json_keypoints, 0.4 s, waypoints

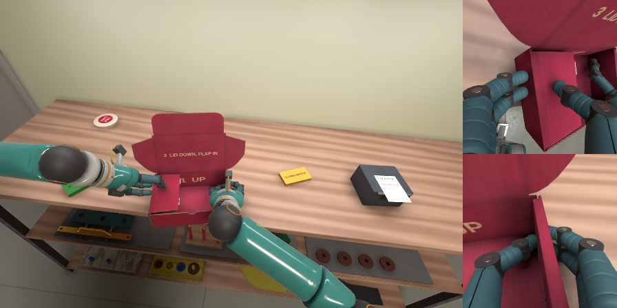R 577 -114 24, 80 18 -57, 25 -97 3, 3, tips 0 -9 144, 12 10 146, -12 11 146. L 481 72 73, 50 -34 -79, 15 -87 47, 30, tips 0 25 145, 12 -23 147, -12 -23 147. Base. Camera 169 -205 578, 70 15 -70, 26 -96 6
{"right": {"points": [481.5, -135.8, 92.6, 574.6, -102.7, 23.5, 580.2, -124.9, 24.2], "thumb": [0.0, -9.3, 143.8], "index": [11.5, 10.2, 146.1], "middle": [-11.5, 11.1, 145.6]}, "left": {"points": [420.8, 113.0, 168.4, 485.0, 49.8, 85.3, 477.7, 93.8, 61.5], "thumb": [0.0, 24.6, 145.4], "index": [11.5, -22.9, 146.8], "middle": [-11.5, -23.0, 146.9]}, "base": [0.0, 0.0, 0.000]}

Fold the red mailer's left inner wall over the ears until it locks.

{"right": {"points": [480.9, -137.7, 86.5, 575.8, -104.6, 20.1, 580.9, -124.5, 20.7], "thumb": [0.0, 14.5, 130.2], "index": [11.5, -13.7, 133.2], "middle": [-11.5, -13.7, 131.9]}, "left": {"points": [435.9, 62.9, 169.9, 494.1, 44.2, 63.5, 477.5, 91.7, 58.1], "thumb": [0.0, 25.2, 145.9], "index": [11.5, -23.2, 146.8], "middle": [-11.5, -23.8, 146.8]}}
